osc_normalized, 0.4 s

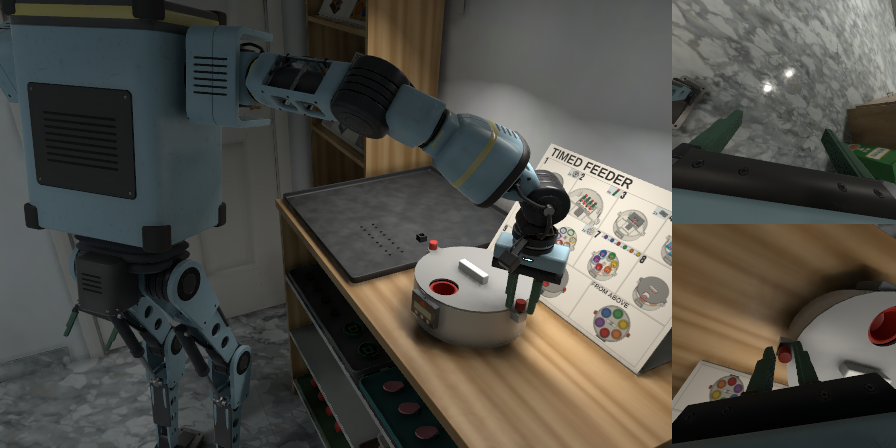R -66 -823 902, 3 0 -100, 19 98 1, 26. L -17 321 458, -62 17 -76, -26 87 41, 110. Base. Camera -857 -769 1454, 83 30 -47, 34 -94 -1

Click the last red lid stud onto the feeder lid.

[0.001, -0.002, 0.130, 0.000, 0.000, 0.000, 0.53, 0.000, 0.000, 0.000, 0.000, 0.000, 0.000, -1.00, 0.000, 0.000, 0.000]
